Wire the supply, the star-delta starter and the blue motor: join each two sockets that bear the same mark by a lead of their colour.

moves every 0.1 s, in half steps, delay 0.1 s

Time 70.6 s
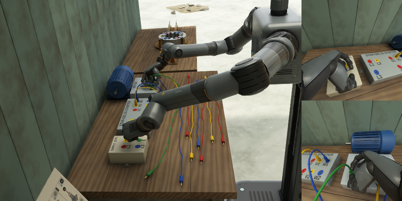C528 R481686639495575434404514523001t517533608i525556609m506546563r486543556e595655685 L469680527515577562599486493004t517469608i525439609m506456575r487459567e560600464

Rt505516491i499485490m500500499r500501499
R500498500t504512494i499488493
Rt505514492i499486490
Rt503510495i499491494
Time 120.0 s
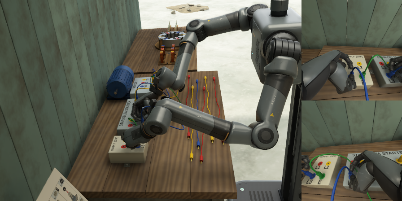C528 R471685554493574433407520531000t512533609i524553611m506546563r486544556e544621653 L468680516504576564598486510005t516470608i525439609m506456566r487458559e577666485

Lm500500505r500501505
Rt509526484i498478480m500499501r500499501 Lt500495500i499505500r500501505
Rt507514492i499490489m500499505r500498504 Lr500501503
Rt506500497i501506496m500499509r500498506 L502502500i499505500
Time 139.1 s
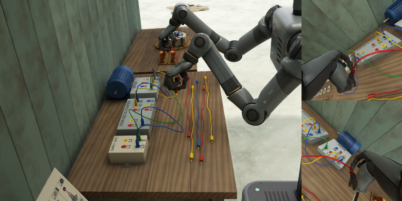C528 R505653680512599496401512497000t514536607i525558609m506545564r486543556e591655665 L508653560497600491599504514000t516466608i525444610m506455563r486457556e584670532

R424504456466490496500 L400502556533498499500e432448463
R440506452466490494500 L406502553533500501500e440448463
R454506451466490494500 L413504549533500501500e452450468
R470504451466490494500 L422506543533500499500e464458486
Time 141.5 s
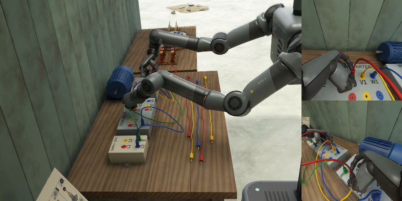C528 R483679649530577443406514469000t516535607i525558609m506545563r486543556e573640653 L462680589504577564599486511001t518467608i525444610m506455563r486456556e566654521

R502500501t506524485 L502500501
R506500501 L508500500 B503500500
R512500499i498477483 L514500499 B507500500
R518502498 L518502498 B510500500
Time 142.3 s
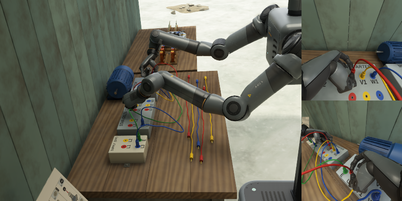C528 R483679649530577443406514469000t514536607i525557610m506545563r486543556e573649653 L462680589503577564599487511001t518467608i525444610m506455563r486456556e564658519

R518500500 L518500500 B510500500
R512500499 L514500499 B507500500
R508498500
hold
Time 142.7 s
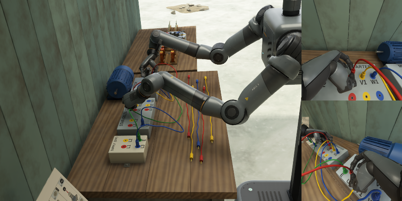C528 R483679649530577443406514469000t514536608i525558610m506545563r486543556e572654653 L462680589504577564599487511001t518467608i525444610m506455563r486456556e562661518

hold
hold
Rt508525484i498476481
hold
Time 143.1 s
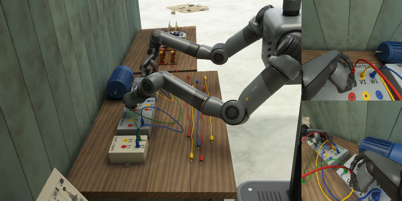C528 R483678650530577443406514469000t512538607i525557610m506545563r486543556e572654653 L462680589504577564599487511001t518467608i525444610m506455563r486456556e562661518

hold
hold
R500500500500500500500
hold
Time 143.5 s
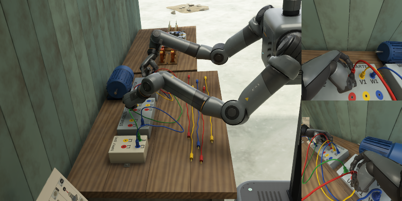C528 R483678649530577443406514469000t510539606i525555610m506545563r486543556e572654653 L462680589504577564599487511001t518467608i525444610m506455563r486456556e562661518

hold
hold
R499500502
hold
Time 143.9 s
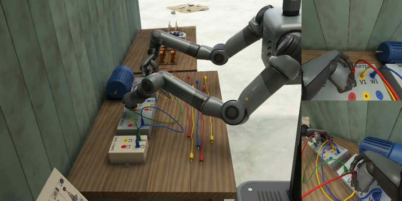C528 R484679649530577443406514469000t510539606i525555610m506545563r486543556e572654653 L462680589504577564599486511001t518467608i525444610m506455563r486456556e562661518

hold
hold
hold
R498500500500500492500 L498502499502500501500
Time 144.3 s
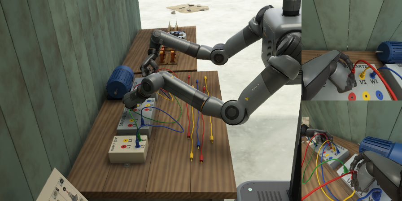C528 R484679649530577443406514469000t510539606i525555610m506545563r486543556e572654653 L462680589504577564599486511001t518467608i525444610m506455563r486456556e562661518

R498500499502498483500 L497506497505500505500
R499500496504498474500 L497506497505500505500
R501500494507498468500 L497504497
R501502494508498463500 L498506499502500501500
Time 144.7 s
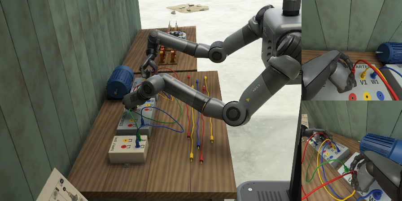C528 R484679649539573444408525469000t509539606i525555609m506545563r486543556e569650653 L462681589502575566599489510001t518467608i525444610m506455563r486456556e564662517

R501502494506498464500 L500508500
R501500496505498470500 L500508500
R501500498504498481500 L500508500
R501500498502498491500t512520488i498480484
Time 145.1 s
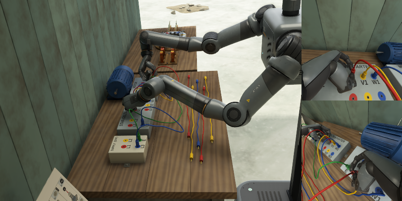C528 R485679648559562448419551470000t508540605i525554609m506545563r486543556e559634653 L461683588501574567599489510001t518467608i525444610m506455563r486456556e564663517

R502500500501500498500t512516492i499483488r500500499
Rt511512494i499487491m500501499
R500500500t511510496i499489493
hold
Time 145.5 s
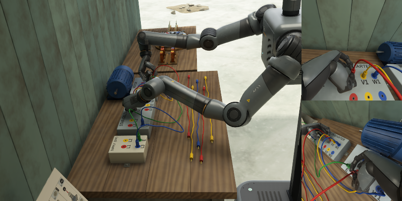C528 R485679648560561449421553470000t508540606i525554609m506545562r486543555e559633652 L461683588501574567599489510001t518467608i525444610m506455563r486456556e564663517

Rm500500501
hold
hold
hold
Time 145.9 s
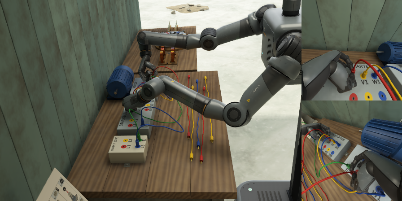C528 R485679648560561449421553470000t511538607i525556610m506546563r486543555e559633652 L461683588501574567599489510001t518467608i525444610m506455563r486456556e564663517

hold
hold
R500500498499500502500 Lt502487494r500501500
R498502499
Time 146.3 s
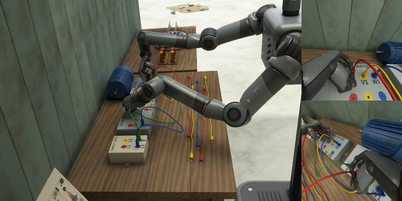C528 R485679648560561449421553470000t511538607i525556611m506546563r486543555e559633652 L461683588501574567599489510001t518467608i525444610m506455563r486456556e564663517

R498502499499500502500
R498500499499500502500t506511494i499487491r500500501
R500504500499500502500
R500508500
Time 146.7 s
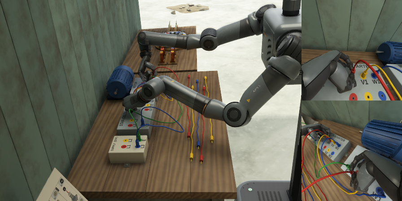C528 R485679647559562448420551469000t511538607i525556611m506546563r486543555e559633652 L461683588501574567599489510001t517467608i525444610m506455563r486457556e564663517

R500508500
R499506502
R499504502
hold
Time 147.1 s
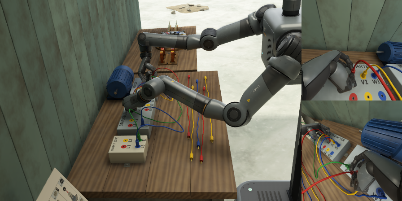C528 R484681648559562448419550469000t511538607i525556610m506546563r486543556e559633652 L461683588501574567599489510001t517467608i525444610m506455563r486457556e564663517

hold
hold
hold
hold
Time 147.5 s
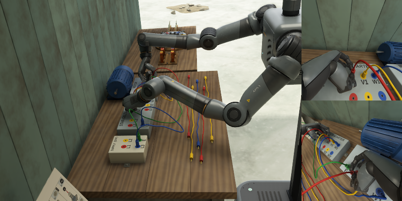C528 R484681648559562448419550469000t510538607i525556610m506546563r486543556e559632652 L461683588501574567599489510001t517467608i525444610m506455563r486457556e564663517

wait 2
R499500502504500501500
R497500503509498502500
R497500505512498506500
R496502507514498505500t507513494i499486490
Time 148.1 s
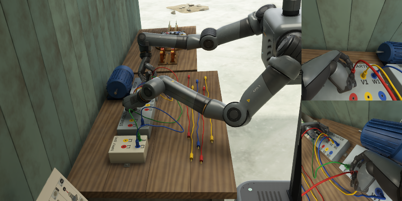C528 R484681648559564450419551470000t510538607i525556610m506546563r486543556e559633652 L461683588501574567599489510001t517467608i525444610m506455563r486457556e564663517

R496502507514496505500t507512495i499487491
R497504505511498504500t510515493i499485489
R499504504t511517491i499482487
Rt511520489i498481485
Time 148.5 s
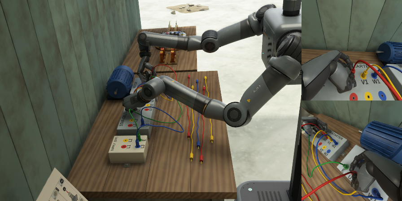C528 R483681649557570457418550473000t509538606i525555610m506546563r486543556e560636652 L461683588501574567599489510001t517467608i525444610m506455563r486457556e564663517

Rt512522487i498479483
Rt512524486i498477481
hold
hold
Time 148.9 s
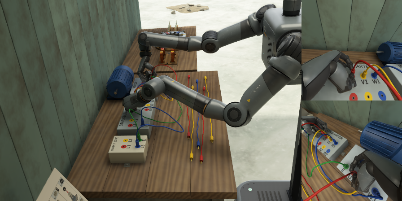C528 R483681649557570458418550473000t508539606i525554610m506546563r486543556e560637652 L461683588501574567599489510001t517467608i525444610m506455563r486457556e564663517

Rt514524486
hold
hold
hold
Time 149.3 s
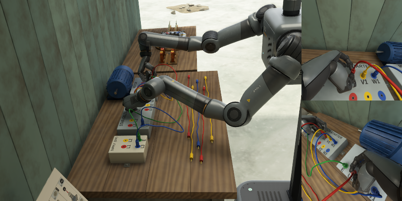C528 R484681649557570458418551474000t506539606i524552609m506546563r486543556e561637652 L461683588501574567599489510001t517467608i525444610m506455563r486457556e564663517

hold
hold
hold
hold
